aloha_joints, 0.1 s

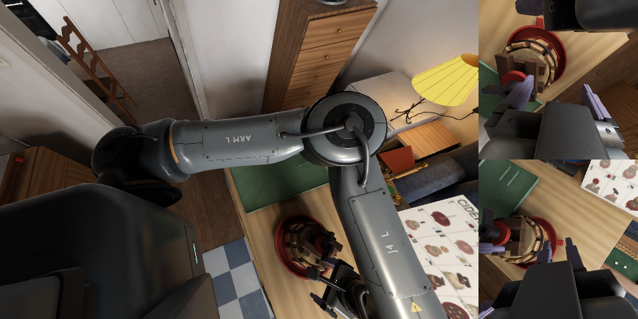R joints 93 65 -110 120 -36 -11 92, 500 -195 248, 42 44 -79, 72 -69 0, 30. L joints 105 -12 -109 89 -69 15 137, 380 -124 251, 0 1 -100, -81 -58 -1, 94. Torso joints 772. Base. Camera 180 59 824, 14 42 -90, 95 -32 0
[1.829, -0.209, -1.896, 1.559, -1.203, 0.255, 2.391, 1.00, 1.624, 1.128, -1.918, 2.093, -0.630, -0.185, 1.602, 0.32, 0.772, 0.000, 0.000, 0.000]

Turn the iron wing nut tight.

[1.828, -0.125, -1.880, 1.724, -1.196, 0.201, 2.526, 1.00, 1.622, 1.127, -1.919, 2.093, -0.628, -0.186, 1.601, 0.32, 0.772, 0.000, 0.000, 0.000]
